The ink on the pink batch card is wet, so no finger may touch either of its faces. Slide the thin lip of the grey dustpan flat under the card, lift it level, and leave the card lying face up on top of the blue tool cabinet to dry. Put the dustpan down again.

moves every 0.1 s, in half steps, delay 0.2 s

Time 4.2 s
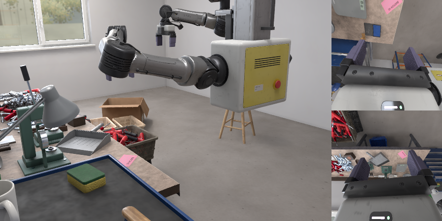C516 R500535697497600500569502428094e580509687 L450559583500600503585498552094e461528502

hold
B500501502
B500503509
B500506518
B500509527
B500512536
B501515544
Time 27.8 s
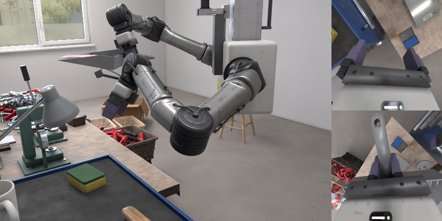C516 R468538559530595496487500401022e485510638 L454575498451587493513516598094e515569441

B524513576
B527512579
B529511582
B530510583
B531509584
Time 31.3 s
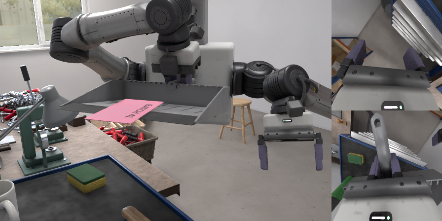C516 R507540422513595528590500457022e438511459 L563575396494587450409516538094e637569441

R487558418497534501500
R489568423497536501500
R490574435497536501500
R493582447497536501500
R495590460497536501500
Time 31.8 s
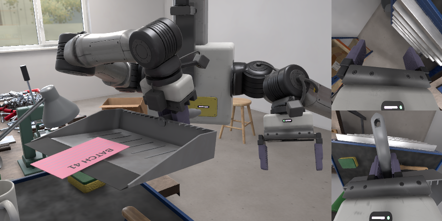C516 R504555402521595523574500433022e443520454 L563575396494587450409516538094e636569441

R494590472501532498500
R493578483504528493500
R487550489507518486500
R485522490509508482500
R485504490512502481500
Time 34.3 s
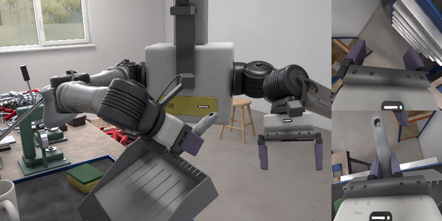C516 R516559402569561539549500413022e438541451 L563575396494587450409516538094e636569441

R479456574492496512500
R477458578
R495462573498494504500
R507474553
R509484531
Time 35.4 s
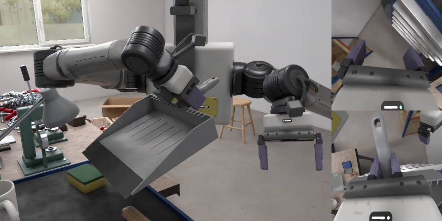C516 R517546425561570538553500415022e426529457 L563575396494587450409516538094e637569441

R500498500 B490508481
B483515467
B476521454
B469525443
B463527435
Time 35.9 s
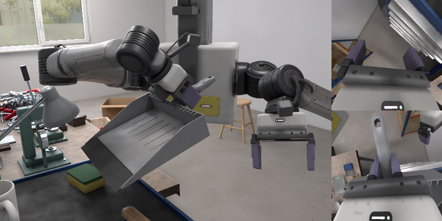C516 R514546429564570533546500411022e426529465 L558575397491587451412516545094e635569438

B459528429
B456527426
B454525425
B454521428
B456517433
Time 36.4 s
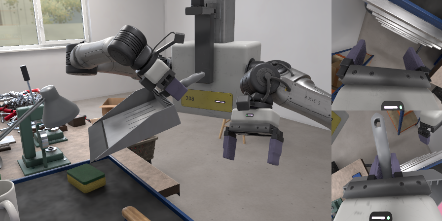C516 R509546451570570516522500402022e431529506 L542575408479587455426516566094e628569428

B461513440
B468509450
B475506462
B483503475
B492501488
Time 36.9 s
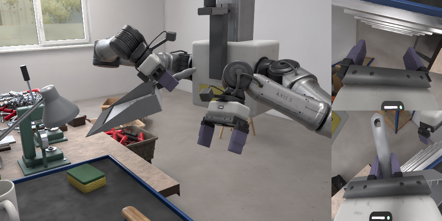C516 R505546477572570499498500400022e446529553 L528575428469587461444516581094e615569426

hold
hold
hold
hold
hold
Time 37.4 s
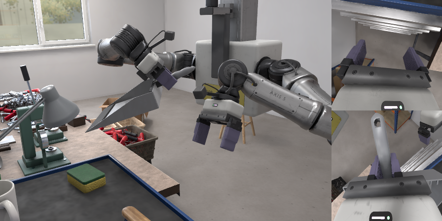C516 R505546479572570497497500400022e447529557 L527575429468587462445516582094e613569426

hold
hold
R496504512501498503500
R492512525501496503500
R483524547501494503500
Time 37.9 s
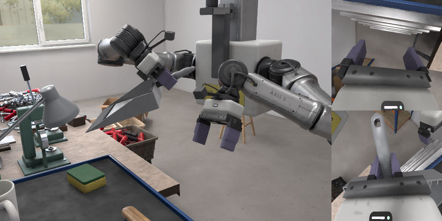C516 R505546480571570498497500400022e447529558 L527575430468587462445516582094e613569427

R477534569500490504500
R472542584500486504500
R468546591500484504500
R465546594499486506500
R465546594499486506500
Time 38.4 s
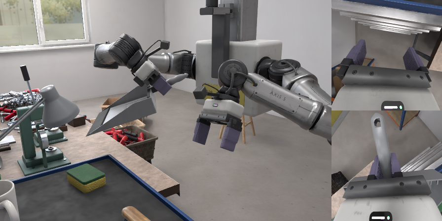C516 R500555497570571504506500400022e440533569 L527575430468587462445516582094e613569426

R465546594502484505500
R465546594502484505500
R463546593499484506500
R463544593499486506500
R463546593499486506500
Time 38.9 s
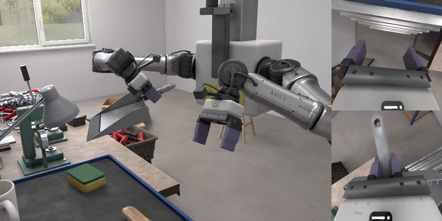C516 R491568522567574513519500402022e433541590 L527575430468587462445516582094e613569426

R461544592499484506500
R459544591499484506500
R459544591500484504500
R459544591500484504500
R457544591499486506500
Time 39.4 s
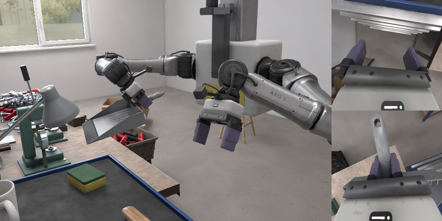C516 R480580548561576521533500405022e431548615 L527575430468587462445516582094e613569426

R456544590499486506500e523506589
R455542591499484506500
R455540591497484505500
R456542590497484505500
R454542589499486506500
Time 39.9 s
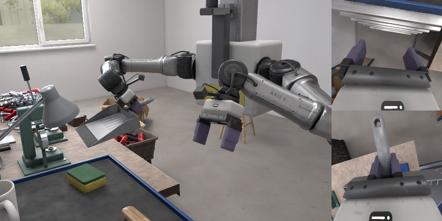C516 R469592573555578529546500411022e437552639 L527575430468587462445516582094e613569426

R451542590499486506500
R449542589497484505500
R449540589497484505500
R448540588496484507500
R448540588496484507500
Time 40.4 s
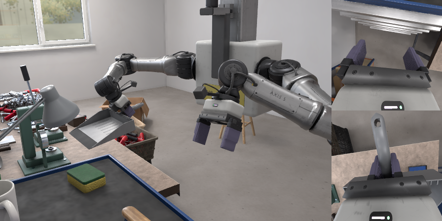C516 R456604597549580535558500419022e448554659 L527575430468587462445516582094e613569426

R446540587497484505500
R444540586497486505500
R445538584497486505500
R442538585495484506500
R440538584495484506500
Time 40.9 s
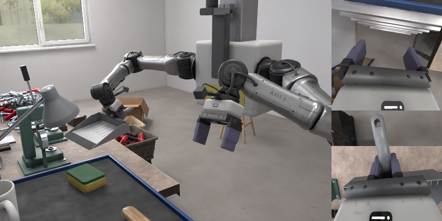C516 R441616624540582540570500429022e460552673 L527575430468587462445516582094e613569426

R440538584497484505500
R441538583497484505500
R440538582495484506500
R437536583495484506500e506506505 Le500498500
R435534582496484504500
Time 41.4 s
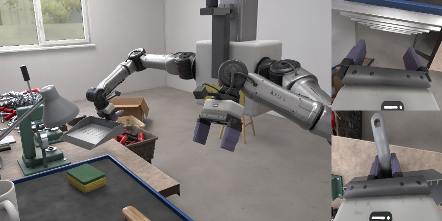C516 R427626645533584543579500439022e464550676 L527575430468587462445516582094e613569426

R434534579495484506500
R434536579493484505500
R432536580494484504500
R430534579496484504500
R429534576495484506500
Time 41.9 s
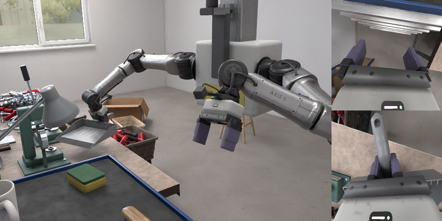C516 R411635668525586544588499452022e463552676 L527575430468587462445516582094e613569426

R433536572493484505500
R448546564496486504500
R466558550498490504500
R485562530
R496554513496498503500e477530466
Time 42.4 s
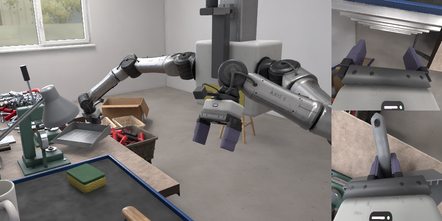C516 R395648689517588545594500465022e454560665 L527575430468587462445516582094e613569426

R498540504e482520473
R496526498497500501530e489516481
R497514496e496514494
R498504499e501502498
hold
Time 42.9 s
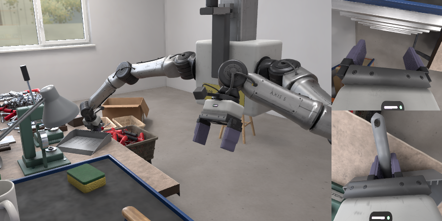C516 R395658691516588544594500465022e450565659 L527575430468587462445516582094e614568427

hold
R501502498
hold
hold
hold
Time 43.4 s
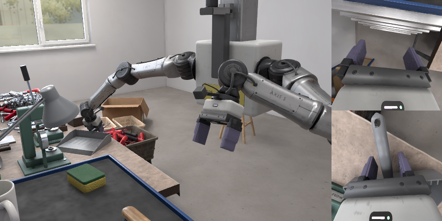C516 R395658691516589544594500465052e450566659 L527575430468587462445516582094e614569426

R498490495
R496476489
R492458480
R489440472500500500540
R486424466500500500540
R486416466500500500540
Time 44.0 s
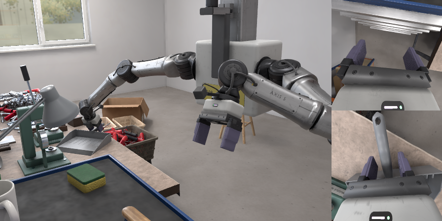C516 R394653689516589544594500465052e451562661 L527575430468587462445516582094e614569426

R488420470500500500540
R491432473500500500532
R494450481
R496470489
R498486495
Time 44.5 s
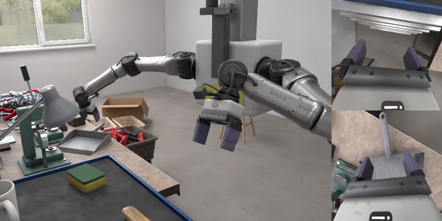C516 R390633680515589543594501466079e456555669 L527575430468587462445516582094e614569426

hold
hold
hold
hold
hold
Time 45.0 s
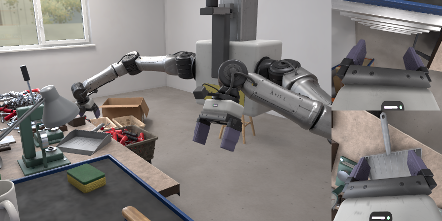C516 R390629679516589543594500466093e456554669 L527575430468587462445516582094e614569426

hold
hold
hold
hold
hold
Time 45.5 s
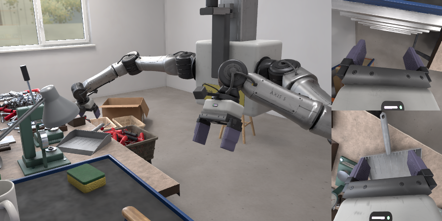C516 R390629679516589543594500466093e456554669 L527575430468587462445516582094e614569426

done
